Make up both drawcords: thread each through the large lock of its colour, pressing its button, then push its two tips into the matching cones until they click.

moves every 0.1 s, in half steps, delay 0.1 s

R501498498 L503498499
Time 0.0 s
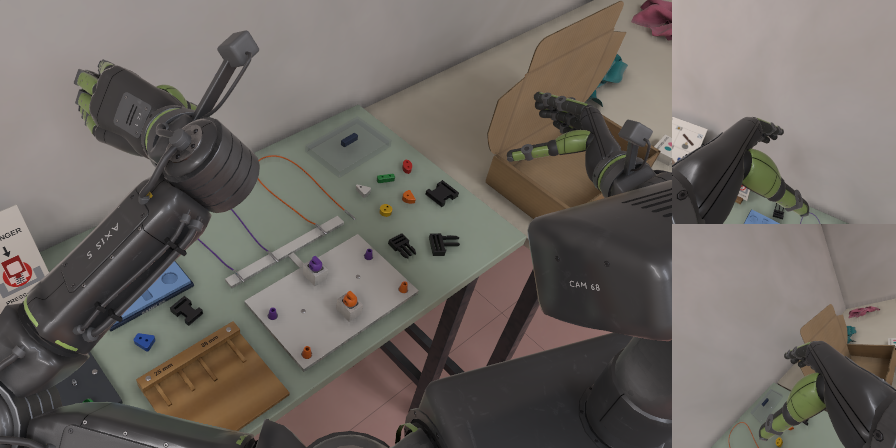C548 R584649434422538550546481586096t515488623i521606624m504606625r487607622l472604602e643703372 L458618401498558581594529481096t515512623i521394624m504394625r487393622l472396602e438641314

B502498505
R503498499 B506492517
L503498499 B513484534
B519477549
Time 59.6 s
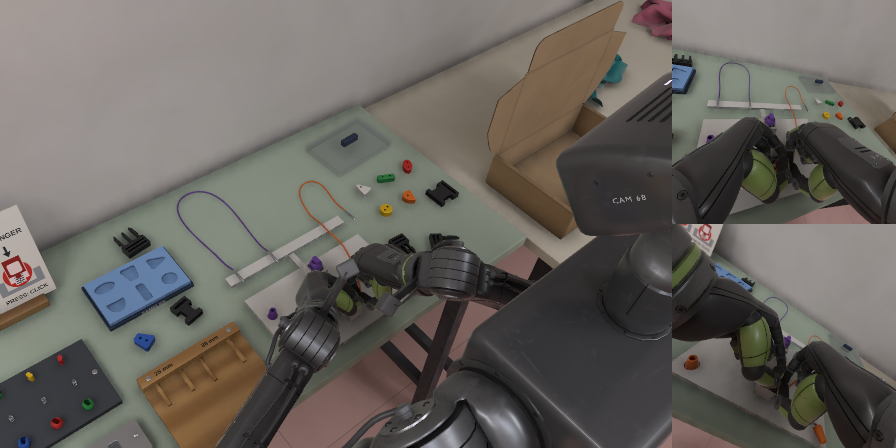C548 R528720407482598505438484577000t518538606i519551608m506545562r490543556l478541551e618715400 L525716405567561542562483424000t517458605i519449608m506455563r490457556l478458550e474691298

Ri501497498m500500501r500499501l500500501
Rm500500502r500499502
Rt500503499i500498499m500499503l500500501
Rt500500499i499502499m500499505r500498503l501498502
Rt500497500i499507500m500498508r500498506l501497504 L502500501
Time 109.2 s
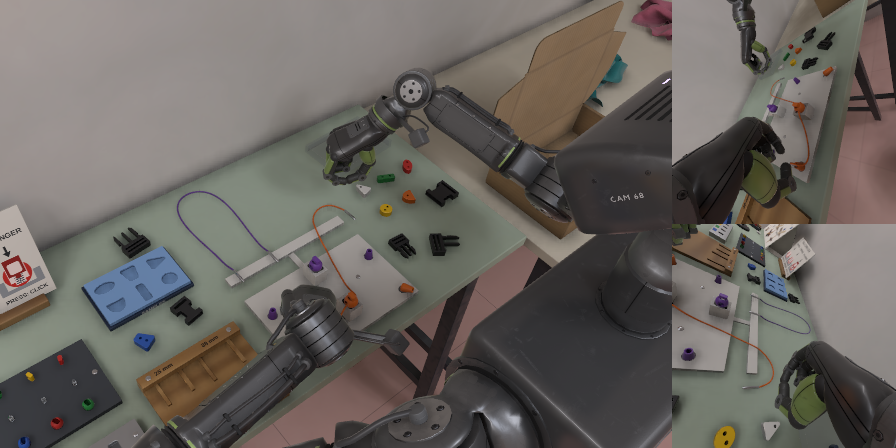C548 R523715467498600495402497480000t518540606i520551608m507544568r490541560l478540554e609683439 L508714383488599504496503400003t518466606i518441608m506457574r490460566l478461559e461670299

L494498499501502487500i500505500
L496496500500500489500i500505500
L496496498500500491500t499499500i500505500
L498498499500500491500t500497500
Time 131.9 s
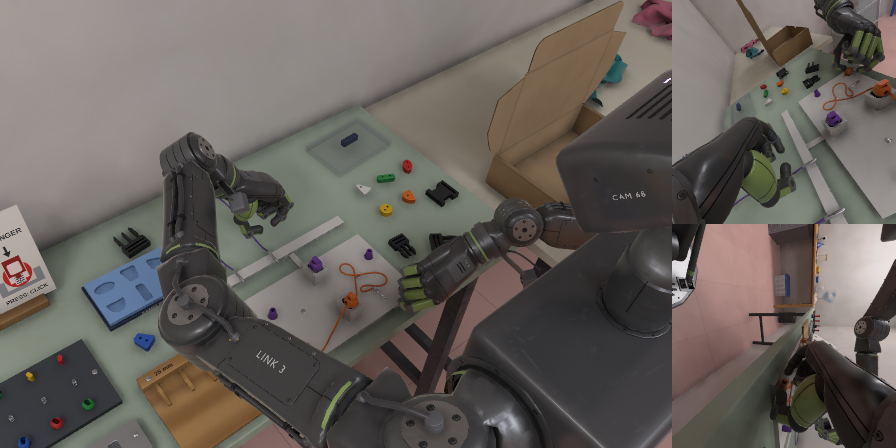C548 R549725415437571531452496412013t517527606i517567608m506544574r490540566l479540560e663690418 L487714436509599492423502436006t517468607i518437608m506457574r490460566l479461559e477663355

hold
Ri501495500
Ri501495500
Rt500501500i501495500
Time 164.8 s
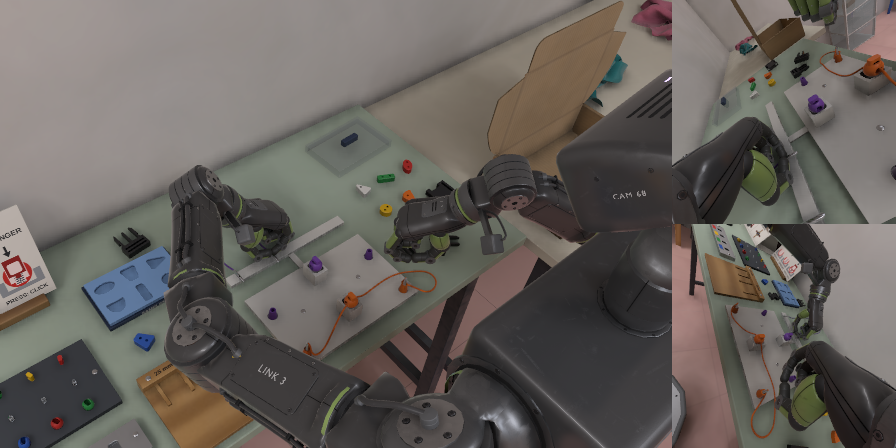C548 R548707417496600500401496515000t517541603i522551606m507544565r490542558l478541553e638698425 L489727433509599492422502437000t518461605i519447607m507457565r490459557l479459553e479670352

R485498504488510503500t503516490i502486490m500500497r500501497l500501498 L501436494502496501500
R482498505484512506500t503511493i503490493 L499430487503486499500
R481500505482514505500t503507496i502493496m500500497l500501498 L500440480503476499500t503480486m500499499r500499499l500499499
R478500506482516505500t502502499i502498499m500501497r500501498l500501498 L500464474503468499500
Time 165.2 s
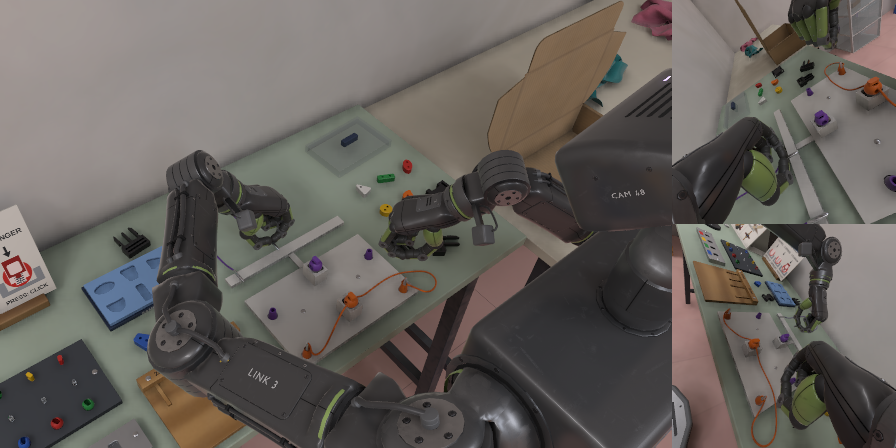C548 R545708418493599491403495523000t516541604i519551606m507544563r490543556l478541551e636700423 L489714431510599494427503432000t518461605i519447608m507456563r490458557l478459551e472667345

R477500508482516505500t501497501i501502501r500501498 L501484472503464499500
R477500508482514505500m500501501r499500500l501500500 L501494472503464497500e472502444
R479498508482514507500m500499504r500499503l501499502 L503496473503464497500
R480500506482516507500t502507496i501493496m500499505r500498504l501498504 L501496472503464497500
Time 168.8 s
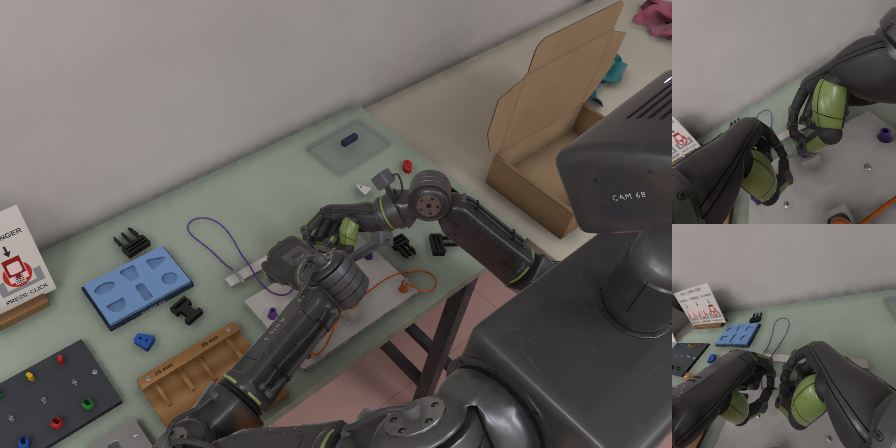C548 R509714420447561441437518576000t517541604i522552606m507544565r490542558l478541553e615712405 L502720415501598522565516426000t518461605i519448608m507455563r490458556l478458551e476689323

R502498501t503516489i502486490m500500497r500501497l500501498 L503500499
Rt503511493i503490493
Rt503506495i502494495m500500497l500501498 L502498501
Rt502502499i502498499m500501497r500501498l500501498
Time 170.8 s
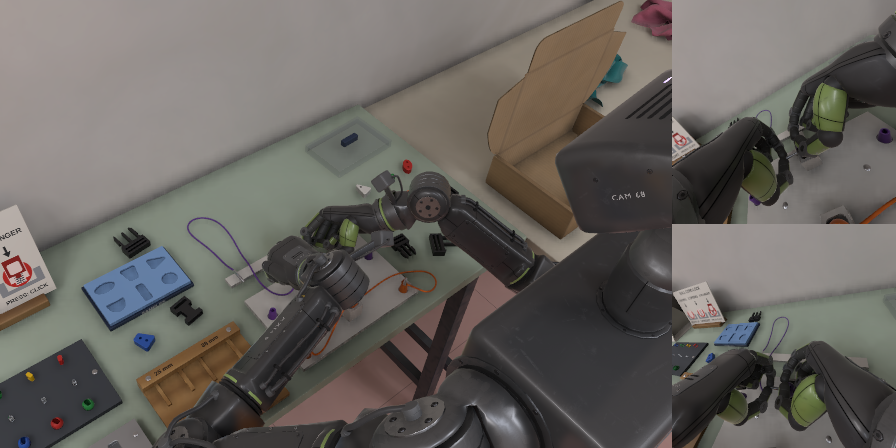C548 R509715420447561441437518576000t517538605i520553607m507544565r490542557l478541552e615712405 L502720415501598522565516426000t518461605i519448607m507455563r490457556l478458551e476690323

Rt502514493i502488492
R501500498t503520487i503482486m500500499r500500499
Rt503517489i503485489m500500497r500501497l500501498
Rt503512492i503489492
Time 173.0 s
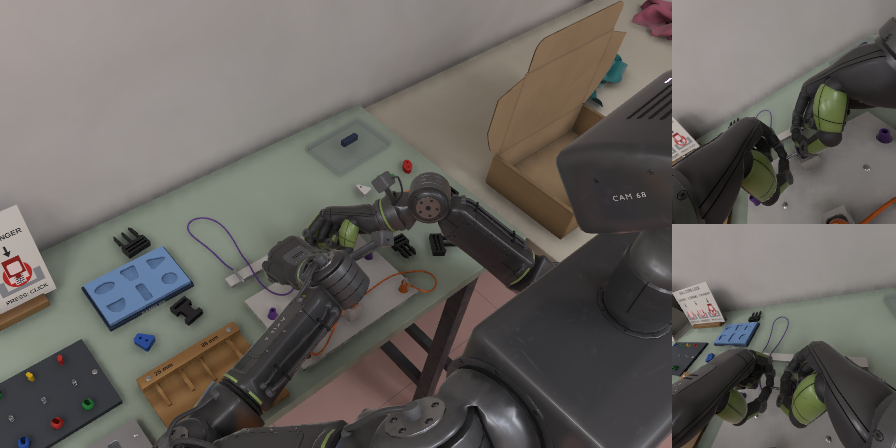C548 R509715420446561441437518576000t517541605i520551607m507546559r490544554l477543548e615712404 L503720415501598522565516426000t518461605i519448607m507455563r490457556l478458551e476690323

R501502498t501507496i500493495m500498504r500499503l501498504 L506498502t500494497i502509494
Rt501507497i500493496l501499503 Lt500495498i501508495
Rt501506498i501494497 L502496501t500496498i501507495
R501502498t501505498r500500499 L504496502i500506495
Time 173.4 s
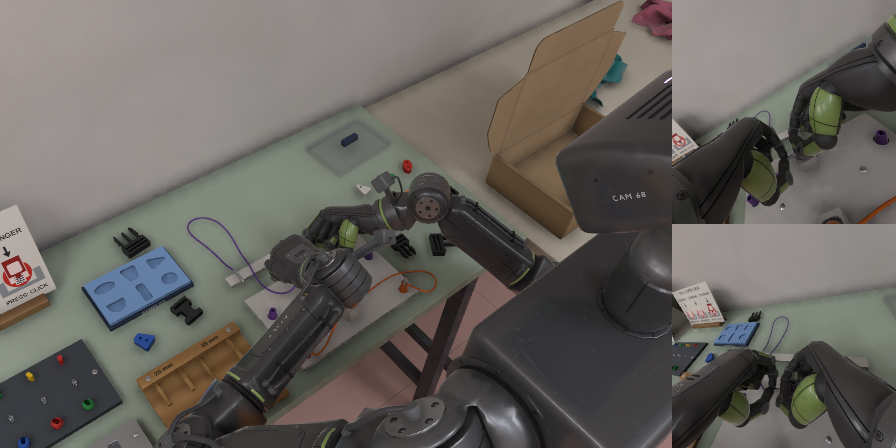C548 R509715420446561441437518576000t517541604i519551607m507545563r490543556l478542551e615713404 L503720416501598522565516426000t517462606i520448608m507455563r490457555l478458550e476690324

Rt501505498i501495497 L504496502t500496498i499505496
Rl500500499 Lt501497498
Rt500505499m500501499 L502496501
Ri499495498 L504496502t500497499
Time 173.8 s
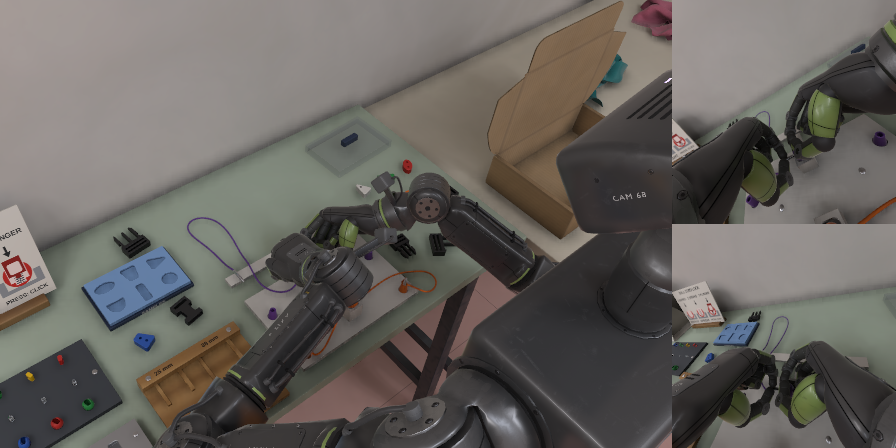C548 R509716420447561441437518576000t518541605i521551607m507545563r490543556l478542551e615713404 L504720417501598522565516426000t517462606i519448608m507455563r490457555l478458550e477690325

hold
L506498502i501504497
Rt501502499i501496498m500499501l501500501 L506498502
R503498499t501504498i501495497r500500501 L501498498t501497499
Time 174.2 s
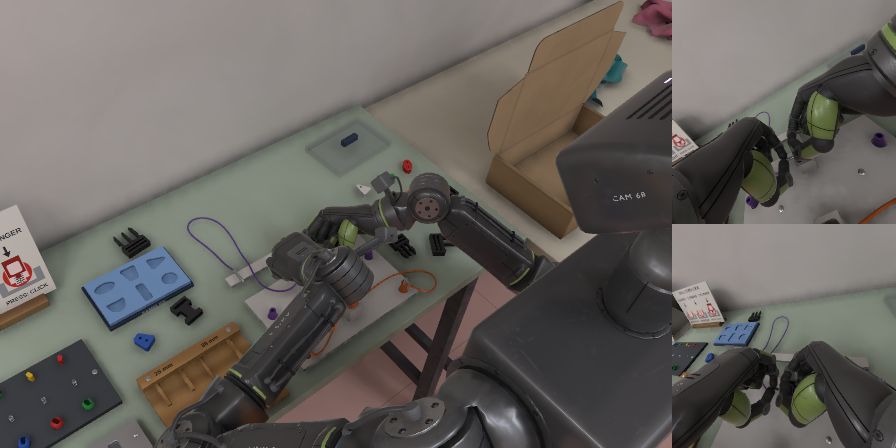C548 R509716420447561441437518576000t517541606i519551608m507545562r490543556l478542550e615712404 L504719417501598522565516426000t516463606i519448607m507455563r490457555l478458550e477690326

hold
hold
Rr500500499
hold
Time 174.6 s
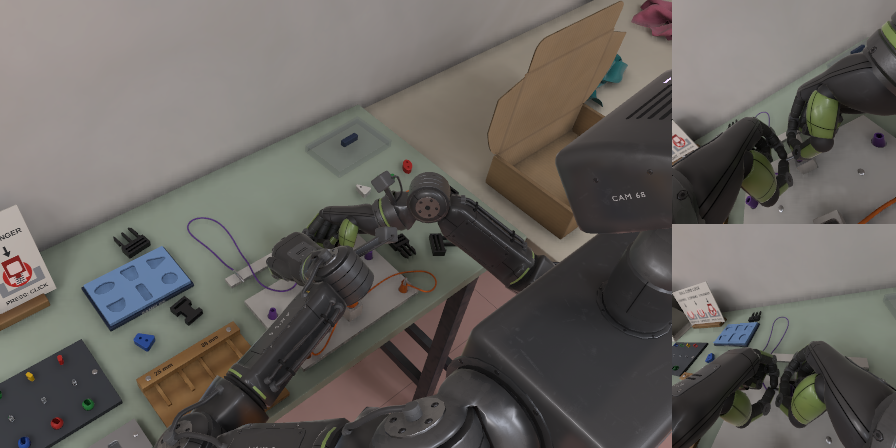C548 R509715420447561441437518576000t517541605i519551608m507544563r490543557l478542551e615712405 L504719417501598522565516426000t516463606i519448607m507455563r490457555l478458550e477690325

hold
hold
L499498497501500498500
R501502498 L499498497506500492500
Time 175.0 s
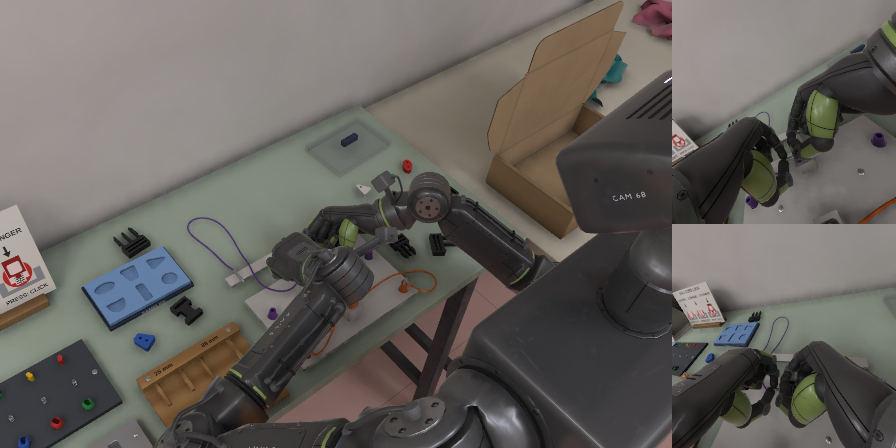C548 R509715420447561441437518576000t517541605i519551608m507544563r490543556l478542551e615712405 L504719417501598522565516426000t516463606i519448607m507455563r490457555l478458550e477690325

Rl500500499 L499498497513500486500
R501502498m500501499 L499498497515500485500
R501504498 L499496497513500484500
L501498498508500491500
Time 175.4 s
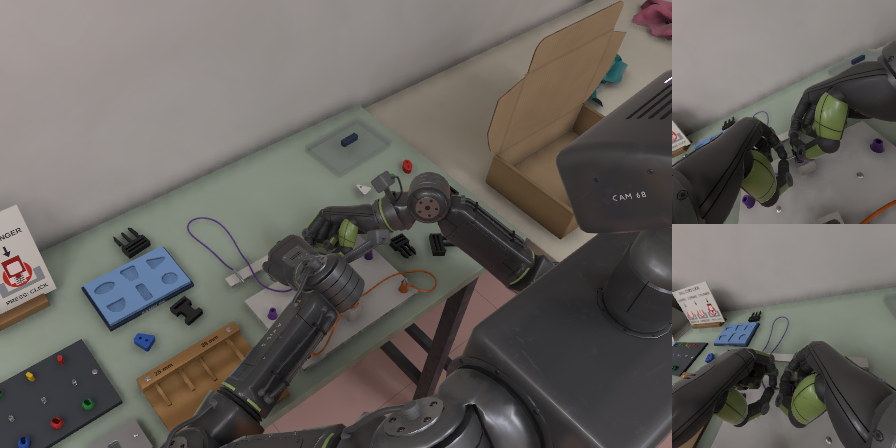C548 R509715420447561441437518576000t517541605i519551608m507545563r490543556l478542551e615712405 L504719417510595529566516427000t516463606i519448607m507455563r490457555l478458550e476691320

L500498500503500497500t502496499
hold
hold
L499498497t502495498i501505497m500500501r500500501l501500501
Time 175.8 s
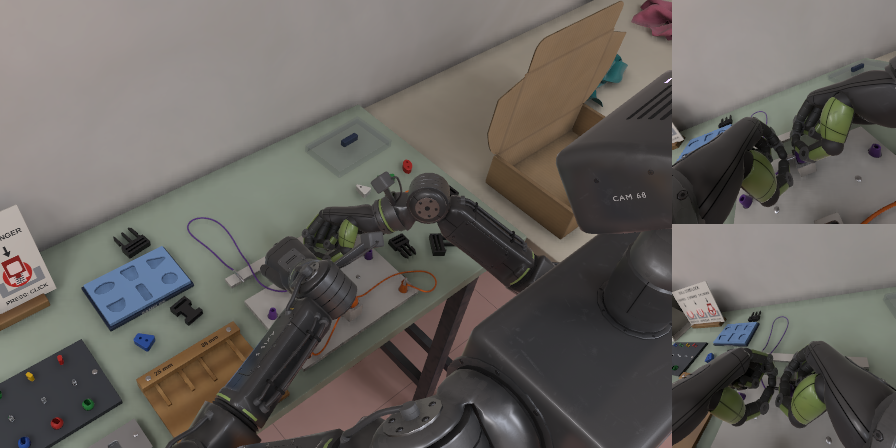C548 R509716420447561441437518576000t517541605i519551608m507545562r490543555l478542550e615712404 L504719417514593533567515427000t517463606i519448607m507455563r490457555l478458550e476692317

L496498494t503490495i502509494l501501501
L494498493t503486492i503513491
L494498493i503513490
L497498492t502485492i503514490
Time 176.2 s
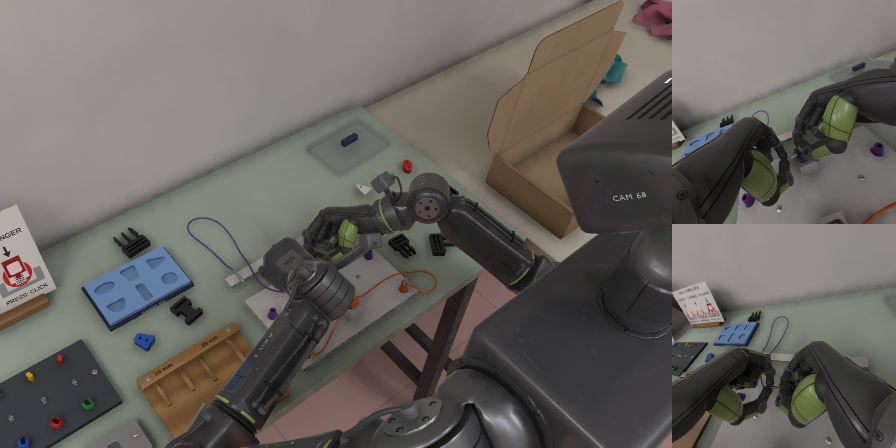C548 R509716420447561441437518576000t517541605i519551608m507545562r490543555l478542550e615712404 L503719416514593533567516427000t518462606i519448608m507455563r490457556l479459551e476691316

L497498492t502485491l500499500
Lm500500499
hold
hold
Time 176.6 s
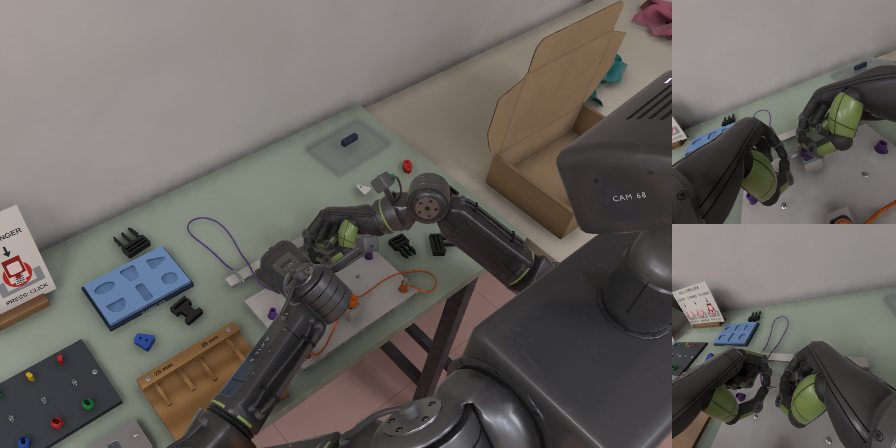C548 R509716420447561441437518576000t517541605i519551608m507545562r490543555l478542550e615712404 L502719415514593533567515427000t518462606i519448608m507455563r490457556l478458551e475691315

L502498501
L504498502
L507498503
L507498503
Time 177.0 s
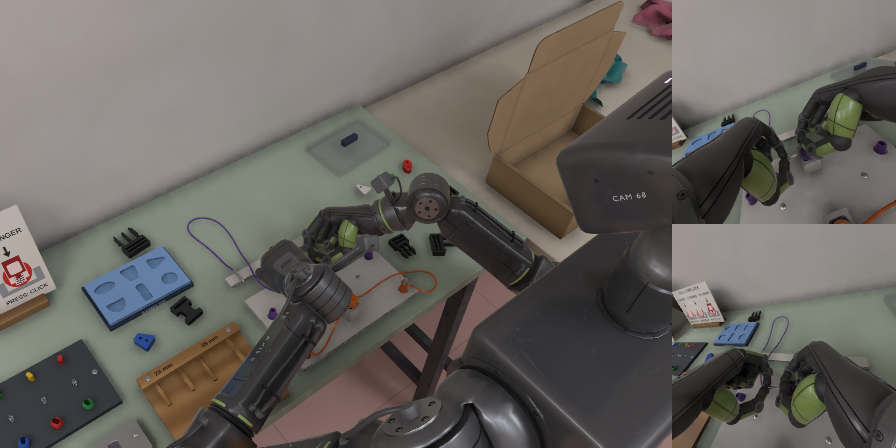C548 R509716420447561441437518576000t517541605i519551608m507545562r490543555l478542550e615712404 L502719415514593533567515427000t518462606i519448608m507455562r490457556l478458551e475691315

L507498503
L506498502
L504498502
L506498502
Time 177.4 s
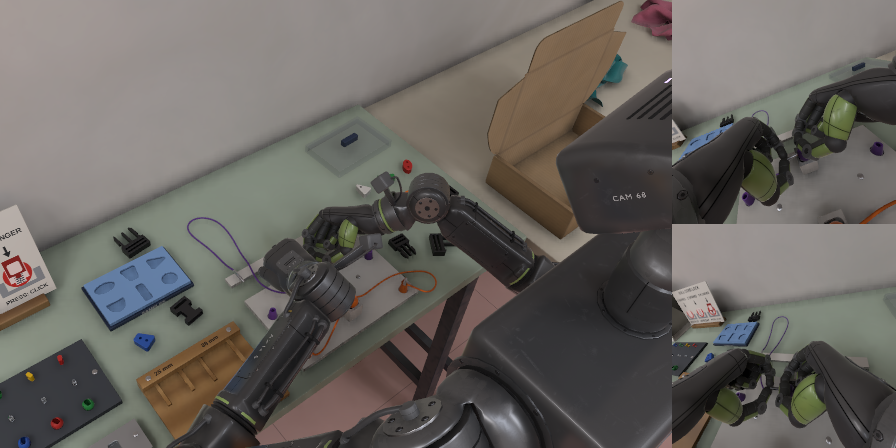C548 R509716420447561441437518576000t517541605i519551608m507545562r490543555l478542550e615712404 L503719416514593533567516427000t518462606i519448608m507455562r490457556l478458551e476692316

hold
L504496502
L504496502
hold
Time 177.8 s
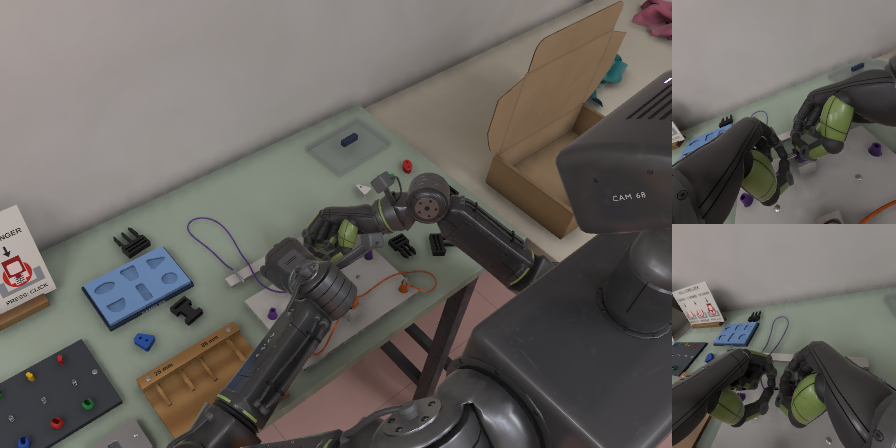C548 R509716420447561441437518576000t518541605i519551608m507545562r490543555l478542550e615712404 L504719417514593533567515427000t517462606i519448608m507455562r490457556l478458551e476692317

L504498502
L506498502
L506496502
L506496502
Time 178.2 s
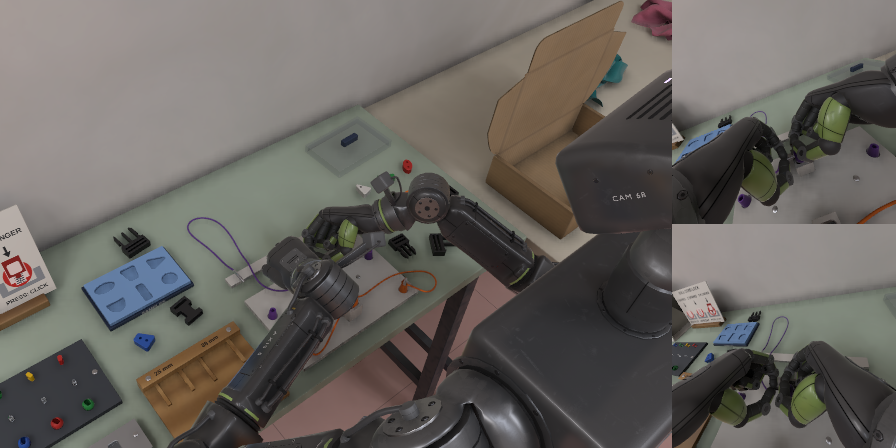C548 R509716420447561441437518576000t518541605i519551608m507545562r490543555l478542550e615712404 L505719417514593533567515427000t517462606i519447608m507455562r490457556l478458551e477692318

L507498505
L507498505
L506496502
L504496502
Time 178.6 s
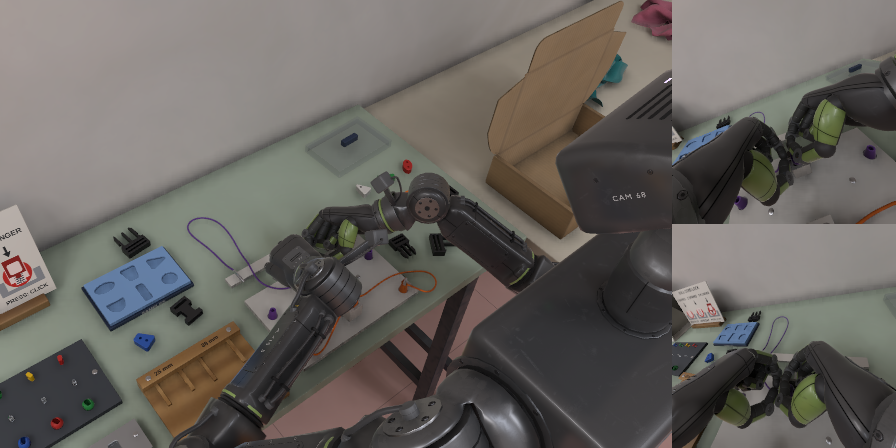C548 R509716420447561441437518576000t518541605i519551608m507545562r490543555l478542550e615712404 L506719418514593533567515427000t517462606i519447608m507455562r490457556l478458551e477693319

L504496502
hold
hold
R501500498
R501496498
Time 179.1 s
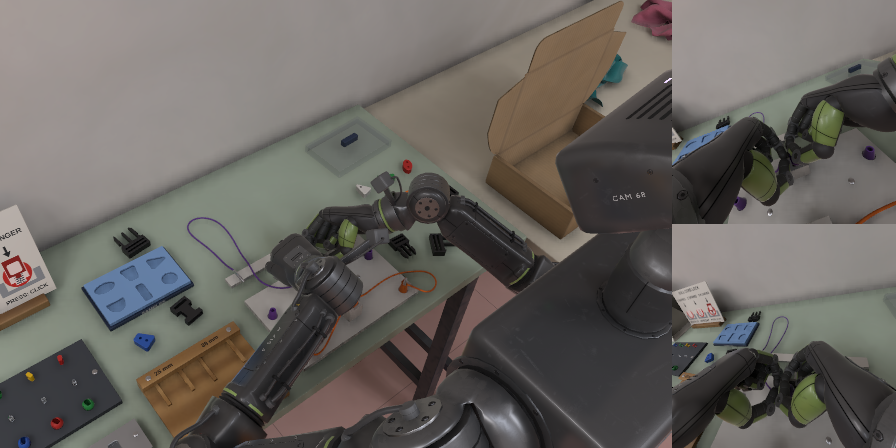C548 R509716420447561441437518576000t518541605i519551608m507545562r490543555l478542550e615712404 L506719419514593533567515427000t517462606i519448608m507455562r490457556l478458551e478693320

hold
hold
hold
Lt502487492i502513491r500500499
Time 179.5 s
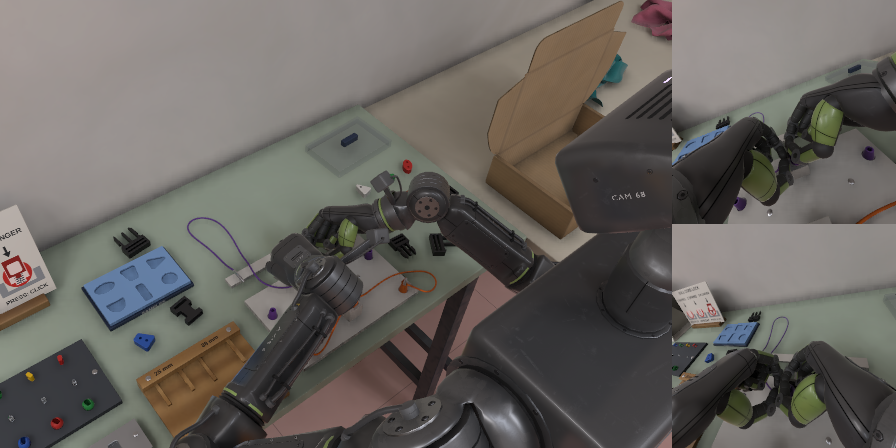C548 R509715420447561441437518576000t517541605i519551608m507545562r490543555l478542550e615712405 L506719419514593533567515427000t517462606i519447608m507455562r490457556l478458551e478693320

Lt501494497i501506497
Lt500501500i500499500r500500501
Lt500503500i499497500r500500501
Rt500502500i500497499m500499501r500500501l500500501 Lt500505500i499495500
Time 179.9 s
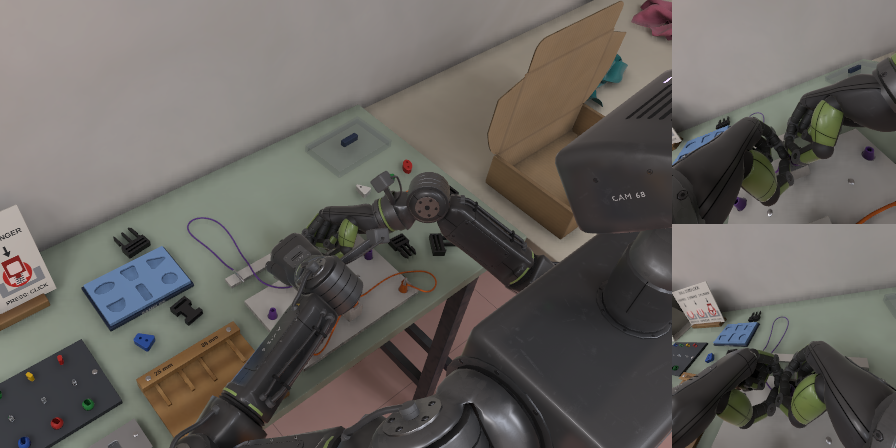C548 R509715420447561441437518576000t517541605i519551608m507545562r490543555l478542550e615712405 L506719419514593533567516427000t517462606i519447608m507455562r490457557l478458551e478693320

R503498499t500501500i500498499m500499503r500500502l501499502 Lt500506501i499491500m500501504r500501502l500502502
Rm500499504r500499503l501499503 Lt500504500m500502507r500503504l500501503
Rt501503499i501497498 Lm500501508r500503504l501502505
Rt501502499r500499502 Lm500500506r500502504l500501503
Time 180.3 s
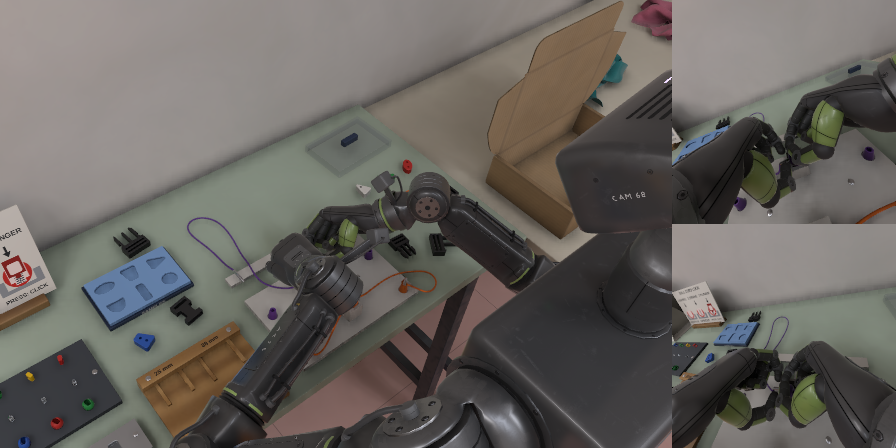C548 R509715420447561441437518576000t517541606i519552608m507544566r490542558l479541553e615712405 L506719419514593533567516427006t517468606i518438608m507457569r490460561l478460555e478693320

Rm500500501l500500501 L497500497497502501500m500500504r500500502l500500503
Rt500503499m500500501 L494502493493502506500m500500503r500500502l500500502
Ri500496498 L489502491490502509500r500500502e488484508
L487502490488504508500r500500502l500500501
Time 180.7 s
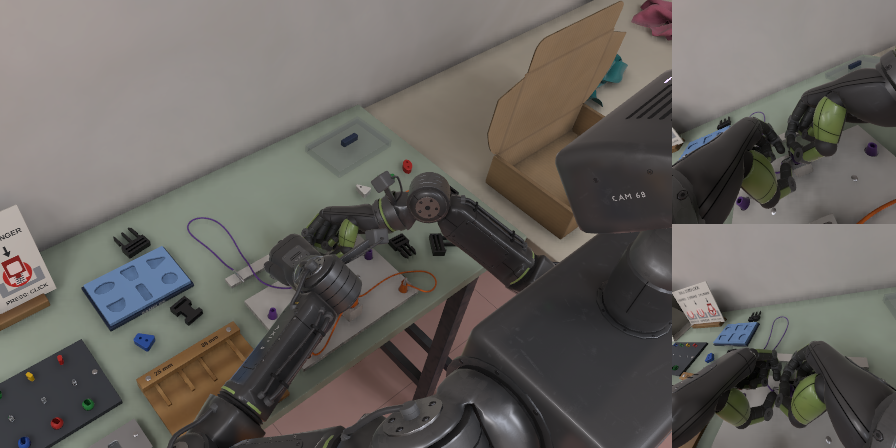C548 R509715420447561441437518576000t517541606i520552608m507544567r490541560l478541554e615712405 L505720418512595529566515426006t517468606i518438608m507457573r490460563l478460558e477692320

Rt501504498i501495497m500500499r499501499l500500499 L489506491489504506500r500500502l500500501
Rt501502499i501497498 L496512494493502506500r500499502l501501502
Rl501500500 L499512497l501501501
Rm500500501r500500501 L501508498
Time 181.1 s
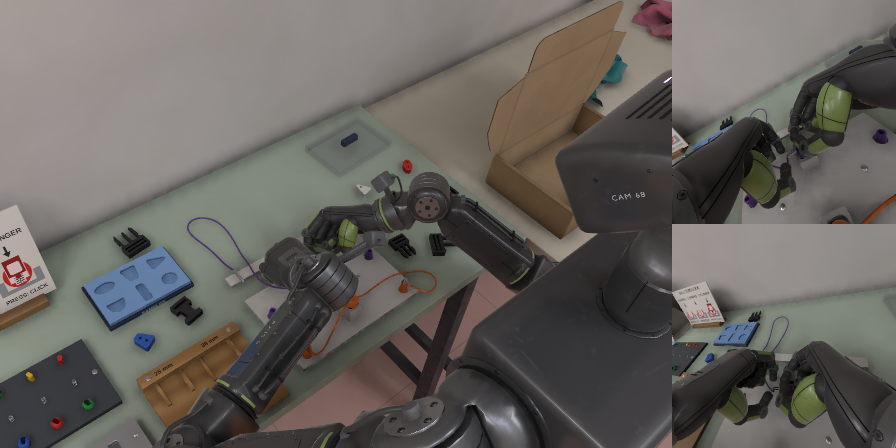C548 R509715420447561441437518576000t517541606i520551608m507544566r490542559l478541553e615712405 L503722416508597523564513424006t517468606i518438608m507457574r490460566l479461559e475690321

Rt500503499i500496498
Rt500504498i500496497m499500500r500500499
Rt501504498i501495497m500500498l500500499
Rt501503499i501497498
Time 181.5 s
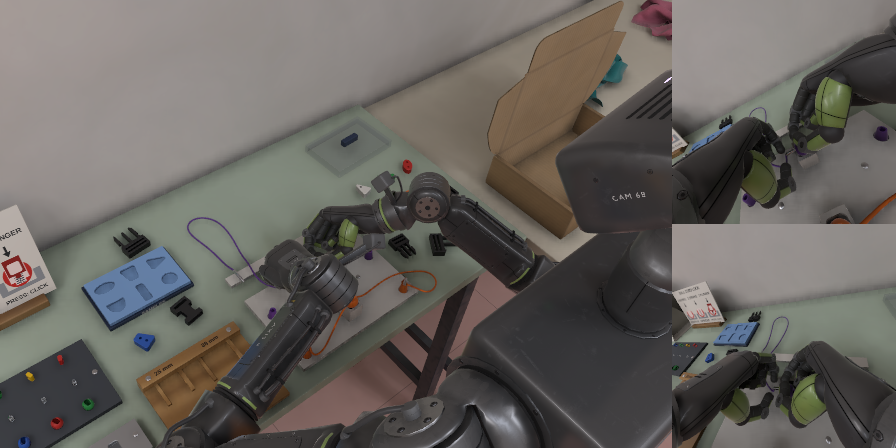C548 R509715420447561441437518576000t517541606i519551608m506544566r490542559l479541554e615712405 L503723416508597523564513424006t517468606i518438608m507457574r490460566l479461559e475690321

Rt501504499i501496498m500500499 Lt500497500i500504500
Rt501506497i501494496l500501499 L504500502t500495500i500505500
Rt501507497i501493496m500501499r500501498 L507504503i500505500
Ri501493495m500501498l500501499 L508504501i501505500
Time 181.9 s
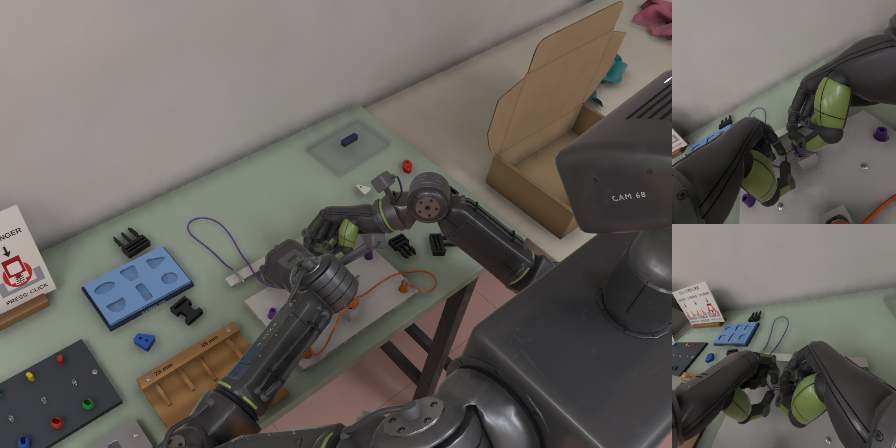C548 R509715420447561441437518576000t517541606i520551608m507544565r490542558l478541553e615712405 L503723416508597523564513424001t517465606i518441608m507457574r490460566l479461559e476690321

Rl500500499 Li501505500
Rt501506497i501494496m500500498r500501499l500500499 Lt500499500i501505499
Rt501501499i501498498m500500499 Lt500502500i500502499
Rm500499502r500499501l501500501 L499496497t500498498i500504498m500500499r500500498l500500499
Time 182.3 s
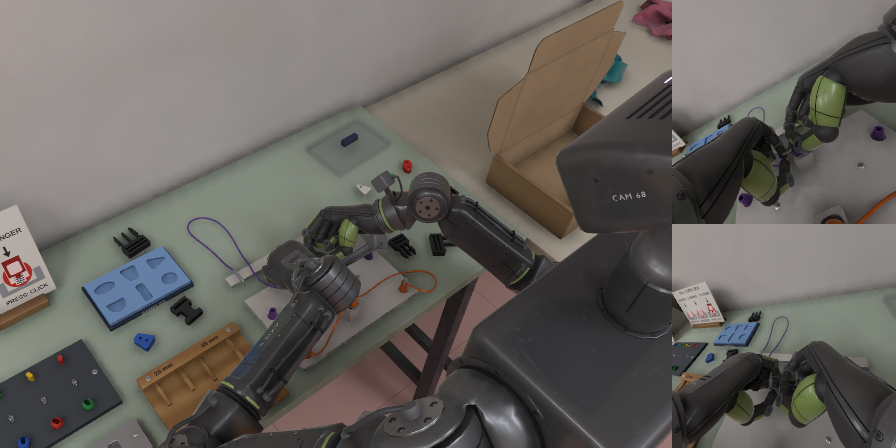C548 R509715420447561441437518576000t517541606i520551608m507545563r490543556l478542551e615712405 L503724416508597523564513424000t518463606i519447608m507457574r490460566l479461559e476691321

Rm500499503r500499502l501499502 L497492497t501494497i501506497m500500497r500500497l500500497
R501500498t500501500i500498499m500499504r500499503l501499502 L495490496498500504500t501493497i501507497l501500497
Rl501499502 L495488496497500507500i501506497m500500497r500500497
R501500498m500500502r500499502 L499488497495498511500t500493497m500500497r500500497l501499497
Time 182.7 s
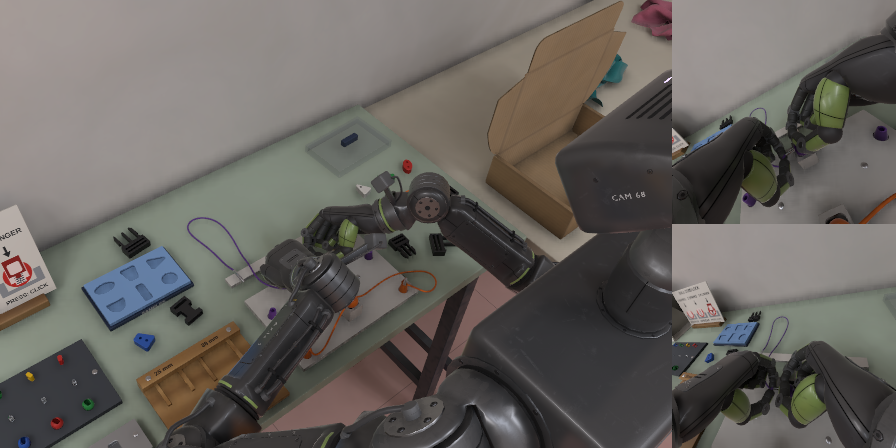C548 R509715420447561441437518576000t517541606i520552608m507544567r490542559l479540554e615712404 L502722416506597522563513424000t518463606i519449607m507456571r491460563l479461557e476690322

R501502498i500499499 L504488500494498515500m500500497
Rt500501499 L507492503495498511500m500500497r499500497l500500498
R503502499 L510494507m500500497r499500497l500500498
Rt500503499i501496498m500500501l500500501 L510496507m500500497l500500498
